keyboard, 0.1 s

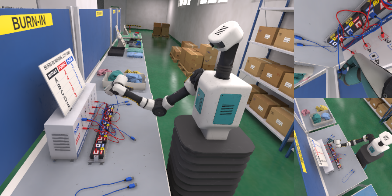R -238 550 1241, -35 12 93, -44 85 -28, 0, tips 18 37 124, 16 57 126, 6 45 63, -10 43 56, -22 42 51. Base. Camera 1619, 3 44 90, 100 -8 0

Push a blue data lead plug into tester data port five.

> a10 f5 s7 i4 q4 l4 thumb 0 -1 1
